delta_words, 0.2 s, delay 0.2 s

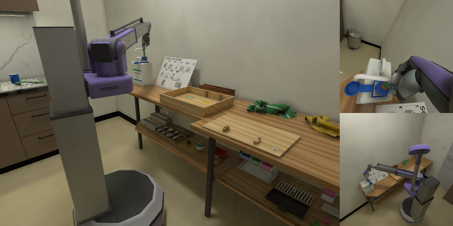R -244 129 1934, -4 100 -5, -21 4 98, 17, tips 18 31 121, 23 65 122, 6 61 121, -8 29 64, -17 31 57. Base. Camera 1254, -1 37 93, 100 2 0

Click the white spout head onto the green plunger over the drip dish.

R right 0 ccw 1 close 7t500503499i500499500m500498500r500499500l501500500 B500500500
